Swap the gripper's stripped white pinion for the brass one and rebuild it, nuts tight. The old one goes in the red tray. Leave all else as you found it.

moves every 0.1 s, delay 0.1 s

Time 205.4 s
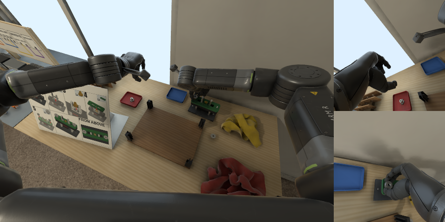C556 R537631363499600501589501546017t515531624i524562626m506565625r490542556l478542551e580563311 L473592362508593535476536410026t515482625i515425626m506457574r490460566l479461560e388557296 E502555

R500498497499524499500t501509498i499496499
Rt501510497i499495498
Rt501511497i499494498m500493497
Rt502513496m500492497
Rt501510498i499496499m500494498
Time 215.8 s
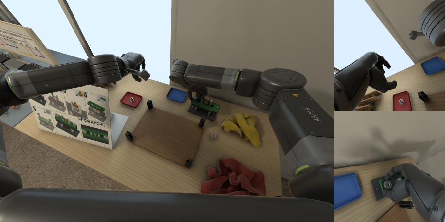C556 R537632363500600500596500528026t514526624i524567626m506568626r491541559l478540554e576565312 L473592363508593535476536410026t515482625i515425626m506457574r490460566l479461560e388557296 E502555

R501498499500468501500r499500503l501498503
R502498499500451500500r500500502l501498503
R502499498500445500500r500500502e543485486
R501499498500445500500t501505500i500494500m500494500r500500504l500500503
R500499498500444500500l500501503e541485481
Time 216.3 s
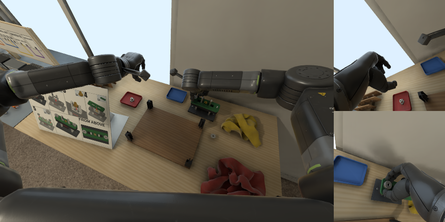C556 R538632362500600500550500586024t515527624i524566626m506566626r490540564l479538558e592559307 L473592363508593535476536410026t515482625i515425626m506457574r490460566l479461560e388557296 E502555

R500499499501467501500t500505500i500494500m500494500
R500498499501509501500t500501499i500498499m500498499
R499499500500542501500t499506498i499496499m500497498r500500499l500500499e470510515
R499499500500554500500t500512496i499495498m500495497r500500497l500500497
R499499499500556500500t501514496i499494498m499493497l501500497
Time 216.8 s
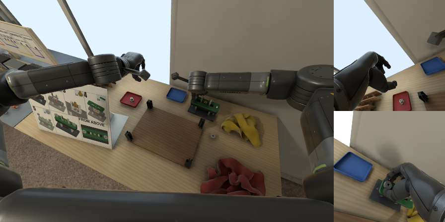C556 R538631363499600500563500577019t513529624i524562625m507563625r490540565l479539559e589560308 L472592363508593535476536410026t515482625i515425626m506457574r490460566l479461560e388557296 E502555

R500498499500557500500t504513497r500500497e456515513
R500498499500545499500t507512497r500500497l501501497
R500498499500524499500t509512497
Rt511512497i498494498r500500497
Rr500501497l500500498
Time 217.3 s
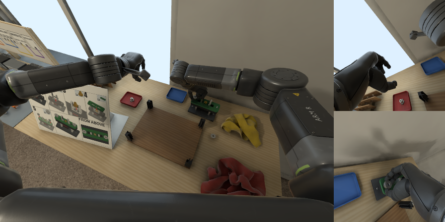C556 R538631362500600500596500528017t513531624i525562625m506563625r490540561l479540555e576565312 L473592363508593535476536410026t515482625i515425626m506457574r490460566l479461560e388557296 E502555

R501499499500501500500
Rt503509498i498495499m500495499r500500498
Rt501503500i499498500m500498500r500500501l500500501
Rt499500500i500501500m500501500
Rt500499500i500501500r500500502
Rt500498499i500502499m500502499
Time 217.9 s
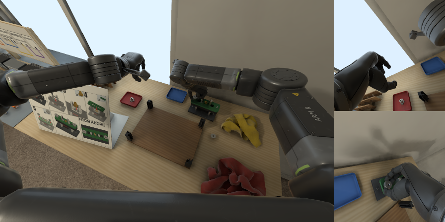C556 R538631362500600500596500527020t514529624i525564626m505564625r490541560l479540554e576565312 L473592363508593535476536410026t515482625i515425626m506457574r490460566l479461560e388557296 E502555

Rt500498500i500502500m500503500
Rt500494500i500506500m500507500r500500501l501500501
Rt501494500i500508500m500507500r500500502l501499502
Rt501495500i499506500m501505500r500500503l500499504
Rr499500503
R501496499i499500500r500500502
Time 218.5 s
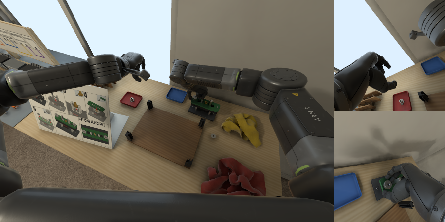C556 R538631362500600500596500527034t515523624i524572625m506572625r490540563l479539557e576565312 L473592363508593535476536410026t515482625i515425626m506457574r490460566l479461560e388557296 E502555

R501486499r500500502l500500502
R502474497501498500500t500498500i500501500m500501500r500500502
R505471489506489500500i500501500
R510475478510479499500e541481489
R515486465512470497500e549483483
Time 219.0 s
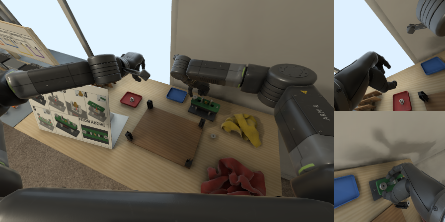C556 R539623360500600505593498536037t515521624i524573625m506573625r490540566l478539560e585559310 L473593362508593535476536410026t515482625i515425626m506457574r490460566l479461560e388557296 E502555

R519494456511466495500e552487477
R520500452509465495500e551491472
R520502453508465495500e551492467
R518508456504465495500e548493464
R517514459500464495500e546495459
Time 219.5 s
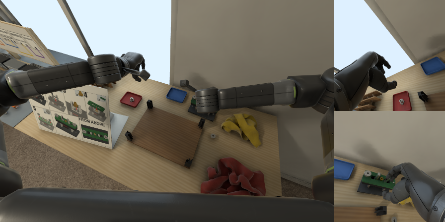C556 R548621340500597523556481580037t514521624i524573625m506573625r490540566l478539560e610554295 L472592363508593535476536410026t515482625i515425626m506457574r490460566l479461560e388557297 E502555

R515522464495464496500e542495456
R514528468491465496500e537500454
R513531470488465495500e533507452
R513532472488467495500e527510455
R511527477491472496500e518507466
